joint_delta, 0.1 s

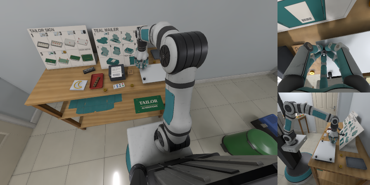R joints -3 21 90 0 69 160, 614 29 851, 0 0 -100, -92 -38 0, 19, tips 0 -18 146, 18 -5 146, 11 15 146, -10 13 146, -15 -5 146. Torso joints 427. Base. Head -11 55. Camera 13 172 1362, 56 -11 -82, -20 -98 0

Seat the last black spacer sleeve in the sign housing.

R500491483500526500515t500493500i506497500m504505500r495507500l491497500 B500500500
